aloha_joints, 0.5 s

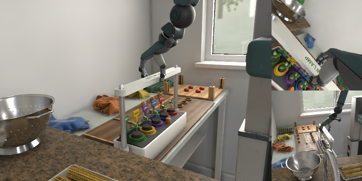R joints 102 25 138 -22 -16, -26 -424 262, -17 -1 -99, 1 -100 1, 46, tips 15 16 124, 21 77 125, 4 78 125. Torso joints 824. Base. Camera 655 -33 427, -79 -55 -26, -56 83 -4
[1.783, 0.440, 2.411, -0.380, -0.274, 0.48, 0.015, 0.016, 0.124, 0.021, 0.077, 0.125, 0.004, 0.078, 0.125, 0.824, 0.000, 0.000, 0.000]

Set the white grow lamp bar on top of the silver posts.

[1.781, 0.393, 2.418, -0.341, -0.272, 0.52, 0.015, 0.014, 0.124, 0.021, 0.078, 0.125, 0.004, 0.079, 0.125, 0.824, 0.000, 0.000, 0.000]
